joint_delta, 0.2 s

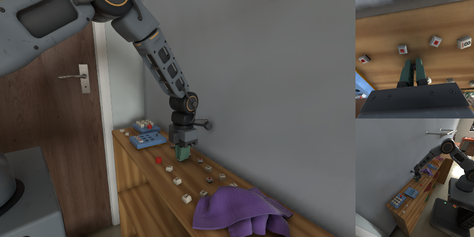R joints -3 47 95 0 38 8, 551 26 23, 1 0 -100, -9 -100 0, 9. Torso joints 465. Base. Camera 164 -386 318, 64 72 -28, 75 -66 2

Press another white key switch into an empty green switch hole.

R500501500500499500491 B500500500
